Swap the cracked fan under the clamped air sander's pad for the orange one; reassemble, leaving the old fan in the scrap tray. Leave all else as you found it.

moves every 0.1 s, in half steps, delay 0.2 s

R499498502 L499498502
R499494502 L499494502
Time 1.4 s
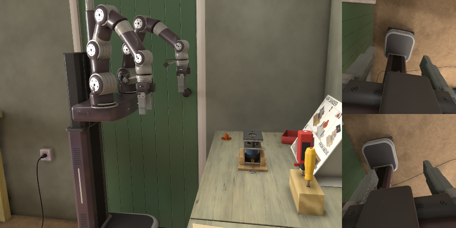C514 R469576582500600500483500401094e428470609 L513566664501600500483500402094e460475694

R499482502e500482500 L499482502e500482500
R499464502e501464498 L499464502e500464500
R497452500e499454502 L497452500e500454500
R496446502e494454505 L497446500e496454502
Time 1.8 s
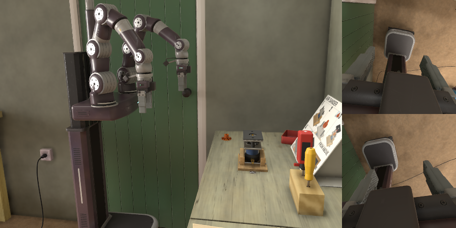C514 R470571582500600500483500401094e427466609 L514562664501600500483500402094e460471694

R499446502e495456504 L499448502e496456502
R499454502e499458502 L498454503e499458502
R499460502e501460498 L498458503e500458500
R499458502e501458498 L499458502e500458500
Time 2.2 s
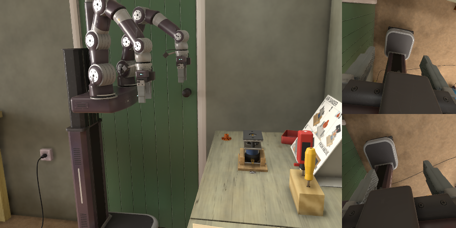C514 R470562582500600500483500401094e426459610 L514552664501600500483500402094e460464694

R499462502e503458500 L499462502e501460498
R499472502e509462495 L499472502e505464496
hold
hold
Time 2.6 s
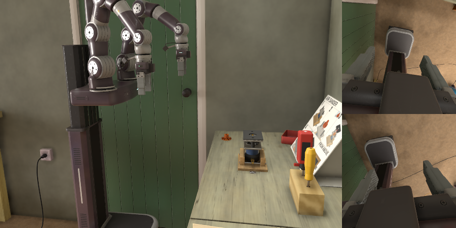C514 R470554582500600500483500401094e427450610 L514544664501600500483500402094e460455694

hold
hold
hold
hold
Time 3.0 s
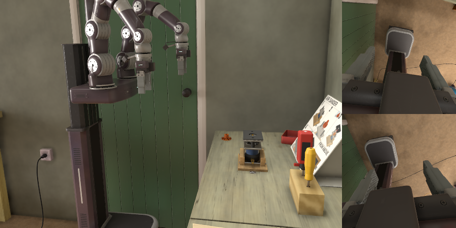C514 R470553582500600500483500401094e428448609 L514543664500600500483500402094e460452694

B504497500
B511493499
B518489499
L505502494 B524485498
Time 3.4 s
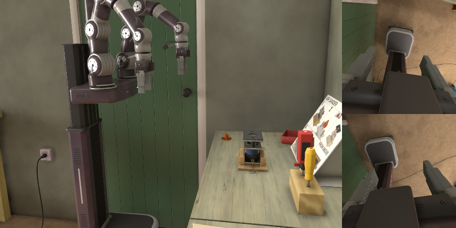C514 R470553581501600499483500401094e429448607 L514543663501600500483500402094e462452692

B531480498
R502500497 B537477498
B543473498
B547470497
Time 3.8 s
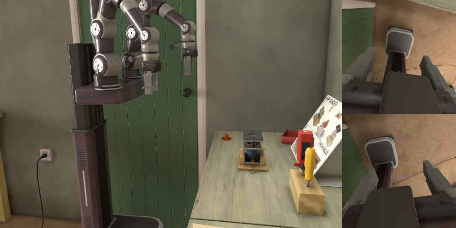C514 R481553570501600500482500402094e440448597 L526543652501600500482500402094e473452682

B551468496
B555465496
B557463496
B558463497
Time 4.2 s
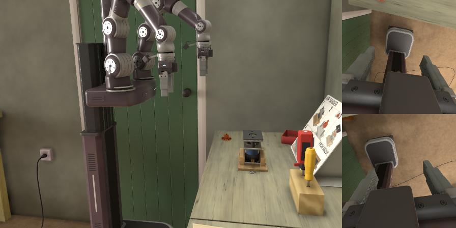C514 R499553552501600500481500402094e458448579 L545543633501600500481500402094e493452663

B560463497
B561462496
B560462496
B558463496
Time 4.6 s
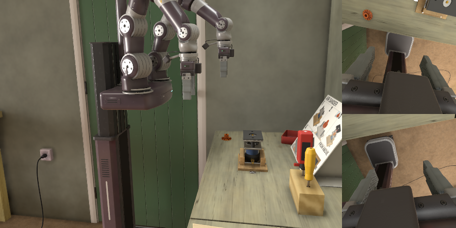C514 R521553530500600500480500402094e480448558 L567543611501600500480500402094e515452642

B556464496
B552467497
B548469497
B543472497
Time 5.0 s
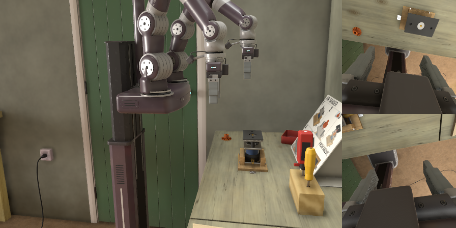C514 R541553508500600500479500402094e500448538 L588544589500600500479501402094e536452621

B538476497
B533480498
B527483499
B520487499
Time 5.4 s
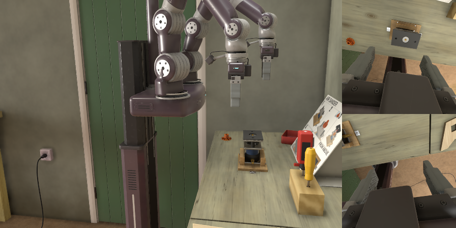C514 R554553494500600500478500402094e513448524 L602543574501600500478501402094e550452607

B513492499
hold
hold
hold
